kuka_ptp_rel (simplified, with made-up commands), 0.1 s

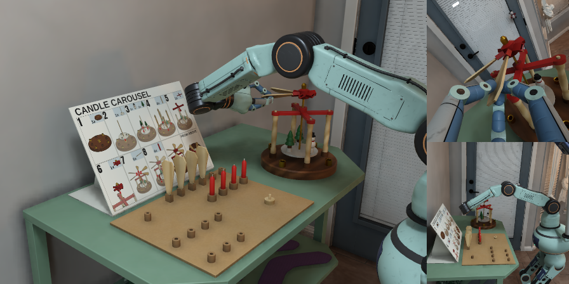R joints 0 58 59 -73 102 -83, 555 -239 1051, -33 -93 -12, -44 27 -86, 1, tips 0 -10 146, 7 5 145, -5 4 145. Torso joints 277. Base. Camera -200 1002 1436, 58 -74 -35, -79 -62 2

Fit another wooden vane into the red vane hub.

PTP_REL {A1 0.39, A2 2.39, A3 -4.76, A4 -0.23, A5 1.83, A6 -2.18}
GRIP(0.0)
